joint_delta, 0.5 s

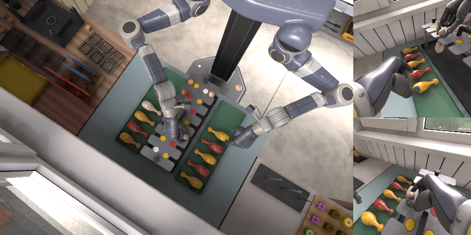R joints 27 85 -84 83 76 -47 62, 582 46 175, -10 57 -82, 99 17 0, 8, tips 16 30 125, 15 63 125, 6 44 65, -10 42 57, -22 41 52. L joints 79 77 -85 115 75 -57 44, 465 219 133, 0 -41 -91, -100 0 0, 29, tips 15 -17 124, 15 -77 125, 6 -43 74, -10 -40 66, -21 -39 60. Torso joints 511. Base. Camera 706 85 1135, -18 -12 -98, -52 85 0

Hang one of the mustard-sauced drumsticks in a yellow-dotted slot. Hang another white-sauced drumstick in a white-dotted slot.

R500510508500510490499505t500496500i500504500m500500501r500500500l501499501 L372457416528274478690501t500500500i500500500m500500500r500500500l500500500 T499
